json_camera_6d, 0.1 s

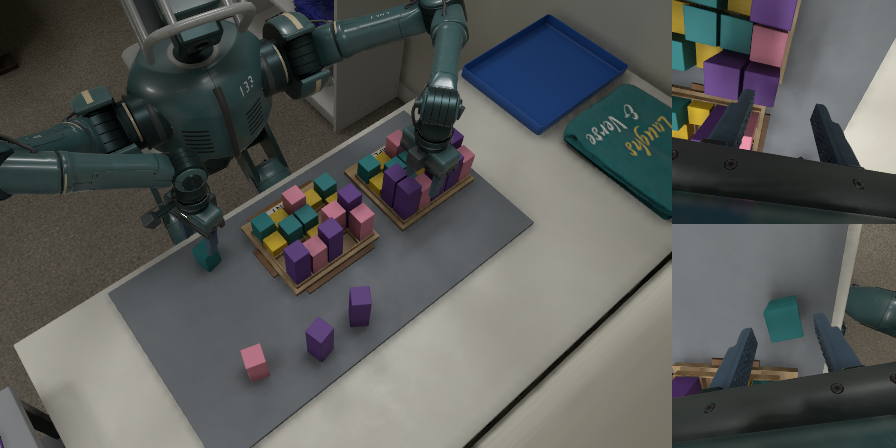R -275 34 1123, -8 61 79, -81 -50 31, 57. L 175 -88 1120, -1 53 85, 62 66 -41, 57. Base. Camera 1075, 1 -53 -85
{"right": {"position": [-0.275, 0.034, 1.123], "rotation": [-0.585, 0.611, -0.533, -0.807, -0.503, 0.309], "gripper": 0.057}, "left": {"position": [0.175, -0.088, 1.120], "rotation": [0.782, -0.524, 0.338, 0.624, 0.664, -0.412], "gripper": 0.057}, "base": [0.000, 0.000, 0.000]}

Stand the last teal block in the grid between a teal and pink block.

{"right": {"position": [-0.275, 0.037, 1.128], "rotation": [-0.590, 0.669, -0.452, -0.807, -0.503, 0.309], "gripper": 0.057}, "left": {"position": [0.175, -0.088, 1.120], "rotation": [0.782, -0.524, 0.338, 0.624, 0.665, -0.412], "gripper": 0.057}, "base": [0.000, 0.000, 0.000]}
